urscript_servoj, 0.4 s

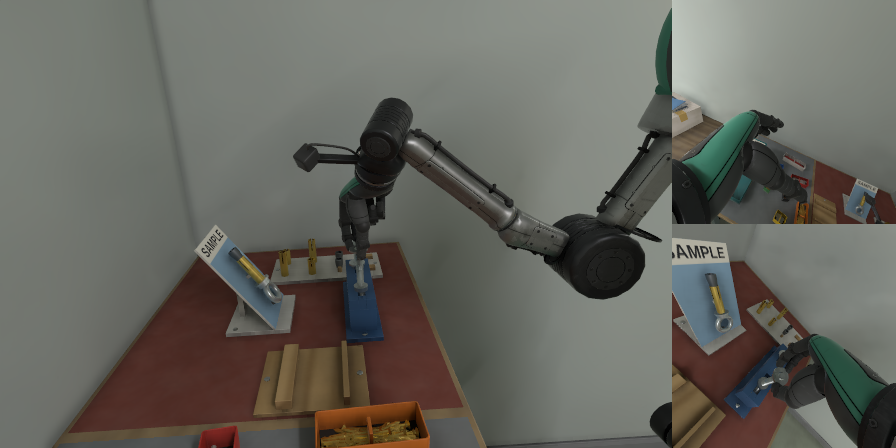R joints 26 2 4 107 -39 -113 53, 470 -358 144, 0 -1 -100, 19 -98 1, 23, tips 16 29 124, 24 67 125, 6 66 125, -10 43 56, -22 42 51. L joints 100 52 -38 131 71 -102 117, 393 118 569, 49 -63 -60, -82 -56 -8, 96, tips 15 12 123, 21 -106 124, 4 -106 125, -13 -107 122, -28 -104 102. Torso joints 308. Base. Camera 532 255 398, -4 -94 -33, -100 7 -7
servoj([0.4528, 0.0414, 0.0749, 1.8743, -0.6774, -1.9720, 0.9302]) # right
rq_move(195) # right
set_thumb([0.016, 0.029, 0.124]) # right
set_index([0.024, 0.067, 0.125]) # right
set_middle([0.006, 0.066, 0.125]) # right
set_ring([-0.010, 0.043, 0.056]) # right
set_little([-0.022, 0.042, 0.051]) # right
servoj([1.7382, 0.9154, -0.6556, 2.2834, 1.2339, -1.7786, 2.0410]) # left
rq_move(0) # left
set_thumb([0.015, 0.012, 0.123]) # left
set_index([0.021, -0.106, 0.124]) # left
set_middle([0.004, -0.106, 0.125]) # left
set_ring([-0.013, -0.107, 0.122]) # left
set_little([-0.028, -0.104, 0.102]) # left
set_torso([0.308])
set_base([0.000, 0.000, 0.0000])

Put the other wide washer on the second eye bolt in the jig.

servoj([0.4204, 0.0336, 0.0797, 1.8641, -0.6720, -1.9354, 0.9553]) # right
rq_move(234) # right
set_thumb([0.017, 0.037, 0.122]) # right
set_index([0.023, 0.063, 0.124]) # right
set_middle([0.006, 0.064, 0.124]) # right
set_ring([-0.011, 0.043, 0.056]) # right
set_little([-0.021, 0.042, 0.051]) # right
set_base([0.000, 0.000, 0.0002])
